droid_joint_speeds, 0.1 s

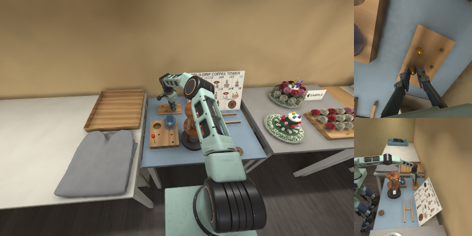R joints 1 78 33 49 -49 61 85, 712 105 38, 10 -14 -98, 79 61 0, 21. Torso joints 351. Base. Camera -3 129 763, 64 -5 -76, -8 -100 0

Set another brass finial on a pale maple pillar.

[0.02, -0.29, 0.01, 0.12, 0.12, 0.17, 0.00, 0.92, 0.000, 0.000, 0.000, 0.00]
